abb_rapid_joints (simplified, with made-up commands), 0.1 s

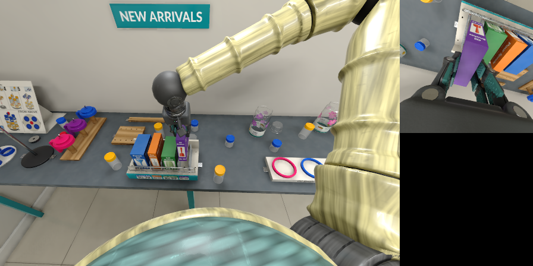R joints 129 34 63 135 -86 -73 112, 544 -61 259, 30 -10 -95, 30 95 -1, 33. Torso joints 653. Base. Camera 127 -20 682, 66 -18 -73, -26 -96 0
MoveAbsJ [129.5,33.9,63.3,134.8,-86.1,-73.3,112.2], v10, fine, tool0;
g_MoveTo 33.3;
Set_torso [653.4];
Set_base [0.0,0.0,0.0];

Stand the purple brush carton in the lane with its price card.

MoveAbsJ [129.0,33.7,63.2,134.8,-86.8,-72.9,112.4], v50, fine, tool0;
g_MoveTo 31.7;
Set_base [0.2,0.0,0.0];
